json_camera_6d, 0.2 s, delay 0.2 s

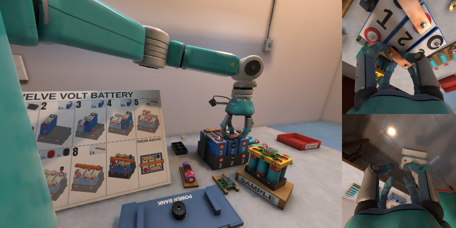R 457 42 -167, 0 97 24, -99 4 -15, 31, tips 0 -23 124, 22 0 123, 0 22 123, -22 0 123. L 228 71 401, 1 97 25, -25 -24 94, 15, tips 0 14 124, 38 0 123, 0 -14 124, -39 0 123. Base. Head 46 14. Camera 283, 0 -97 -25
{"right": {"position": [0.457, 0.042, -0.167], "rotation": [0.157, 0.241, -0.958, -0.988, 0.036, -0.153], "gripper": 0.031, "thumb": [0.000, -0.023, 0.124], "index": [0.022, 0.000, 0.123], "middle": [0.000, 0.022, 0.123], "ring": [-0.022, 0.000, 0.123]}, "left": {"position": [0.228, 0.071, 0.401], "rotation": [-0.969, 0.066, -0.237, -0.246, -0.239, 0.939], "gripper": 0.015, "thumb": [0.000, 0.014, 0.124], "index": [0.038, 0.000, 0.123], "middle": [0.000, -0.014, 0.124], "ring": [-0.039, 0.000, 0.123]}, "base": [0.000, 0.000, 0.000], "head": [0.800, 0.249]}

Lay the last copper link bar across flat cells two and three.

{"right": {"position": [0.457, 0.042, -0.167], "rotation": [0.157, 0.241, -0.958, -0.988, 0.036, -0.153], "gripper": 0.031, "thumb": [0.000, -0.023, 0.124], "index": [0.022, 0.000, 0.123], "middle": [0.000, 0.022, 0.123], "ring": [-0.022, 0.000, 0.123]}, "left": {"position": [0.228, 0.072, 0.401], "rotation": [-0.969, 0.063, -0.238, -0.246, -0.239, 0.939], "gripper": 0.022, "thumb": [0.000, 0.019, 0.123], "index": [0.045, 0.000, 0.124], "middle": [0.000, -0.017, 0.124], "ring": [-0.045, 0.000, 0.124]}, "base": [0.000, 0.000, 0.000], "head": [0.800, 0.249]}
